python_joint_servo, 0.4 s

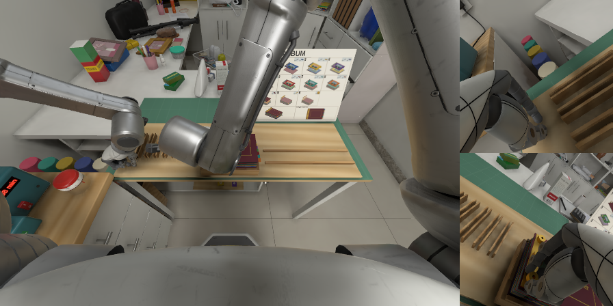R joints 131 15 -116 137 65 -64 161, 418 86 112, 0 0 -100, 99 -12 0, 8, tips 16 37 134, 26 62 136, 7 61 135, -11 47 60. L joints 97 70 -122 122 -108 84 -18, 431 386 24, 0 0 -100, 0 -100 0, 0, tips 17 -41 133, 18 -62 134, 7 -47 79, -11 -44 69. Torso joints 618. Base. Head 0 55. Camera 126 1 538, 57 0 -82, 0 -100 0
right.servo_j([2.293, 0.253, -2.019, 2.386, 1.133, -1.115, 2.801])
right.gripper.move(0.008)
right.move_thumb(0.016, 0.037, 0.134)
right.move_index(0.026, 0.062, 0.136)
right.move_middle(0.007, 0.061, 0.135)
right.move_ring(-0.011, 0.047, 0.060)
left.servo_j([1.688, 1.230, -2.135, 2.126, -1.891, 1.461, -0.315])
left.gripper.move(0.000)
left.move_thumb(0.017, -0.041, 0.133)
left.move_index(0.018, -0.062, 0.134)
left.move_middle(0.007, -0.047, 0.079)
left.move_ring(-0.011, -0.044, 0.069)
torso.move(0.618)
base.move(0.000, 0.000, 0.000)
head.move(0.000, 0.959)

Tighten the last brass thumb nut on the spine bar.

right.servo_j([2.259, 0.311, -2.069, 2.421, 0.925, -1.070, 2.681])
right.gripper.move(0.011)
right.move_index(0.027, 0.064, 0.136)
right.move_middle(0.007, 0.062, 0.135)
right.move_ring(-0.011, 0.047, 0.061)
left.servo_j([1.679, 1.223, -2.137, 2.118, -1.894, 1.455, -0.315])
left.gripper.move(0.003)
left.move_thumb(0.017, -0.037, 0.134)
left.move_index(0.017, -0.066, 0.135)
head.move(-0.001, 0.958)
